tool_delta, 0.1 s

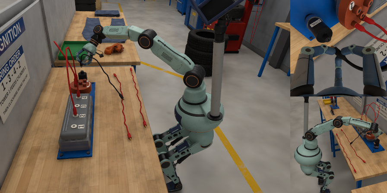R -388 641 1367, -45 71 -54, -46 -70 -54, 17, tips 0 -18 132, 14 7 131, -15 8 131. Base. Camera 834, 3 54 84, 100 -6 0

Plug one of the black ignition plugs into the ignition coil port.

R500500500500500500485t500500500i488499494m513497492 B500500500
